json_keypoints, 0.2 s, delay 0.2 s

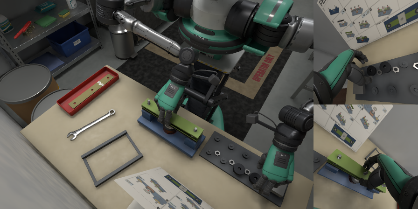R 445 77 954, -1 -2 -100, 100 -1 -1, 35, tips 15 21 124, 23 70 125, 6 71 125, -10 43 56, -22 42 51. L 437 412 898, -1 0 -100, -96 -29 1, 52, tips 15 -13 124, 24 -80 125, 6 -80 125, -10 -41 66, -21 -39 59. Base. Camera 772 282 1542, -46 -38 -80, -60 80 -3
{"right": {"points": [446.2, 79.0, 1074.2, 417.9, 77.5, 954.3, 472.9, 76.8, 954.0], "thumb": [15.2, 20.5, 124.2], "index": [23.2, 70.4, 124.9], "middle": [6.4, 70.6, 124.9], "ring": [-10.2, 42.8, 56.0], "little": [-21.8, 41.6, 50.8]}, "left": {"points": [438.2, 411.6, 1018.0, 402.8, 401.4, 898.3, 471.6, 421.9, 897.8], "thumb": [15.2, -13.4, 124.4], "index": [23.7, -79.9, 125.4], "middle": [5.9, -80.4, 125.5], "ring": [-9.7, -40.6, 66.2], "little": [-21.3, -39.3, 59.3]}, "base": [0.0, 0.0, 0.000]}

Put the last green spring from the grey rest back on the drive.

{"right": {"points": [446.4, 79.3, 1065.3, 425.6, 77.7, 945.4, 465.6, 77.2, 945.2], "thumb": [16.2, 38.6, 120.5], "index": [22.5, 62.5, 123.3], "middle": [5.5, 62.7, 122.4], "ring": [-10.6, 42.4, 55.6], "little": [-21.4, 41.6, 50.7]}, "left": {"points": [438.4, 411.6, 1018.0, 402.8, 401.3, 898.3, 471.9, 421.9, 897.7], "thumb": [15.2, -13.5, 124.4], "index": [23.5, -79.6, 125.3], "middle": [5.9, -80.5, 125.5], "ring": [-9.7, -40.7, 66.4], "little": [-21.1, -39.3, 58.6]}, "base": [-0.1, 0.0, 0.000]}
